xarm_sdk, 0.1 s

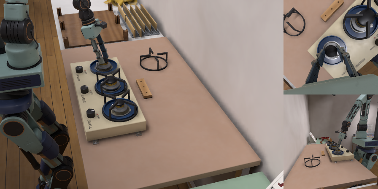R 390 97 125, 27 -15 -95, -49 -87 0, 49. Base. Camera 181 -1383 966, 22 78 -59, 96 -26 0
arm.set_servo_cartesian([389.7, 96.7, 125.1, -179.9, -17.7, -29.2])
arm.set_gripper_position(299)
base.move(0.0, 0.0, 0.0)

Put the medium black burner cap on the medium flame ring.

arm.set_servo_cartesian([389.6, 96.4, 122.9, -179.9, -17.7, -29.3])
arm.set_gripper_position(239)
base.move(0.0, -0.2, 0.0)
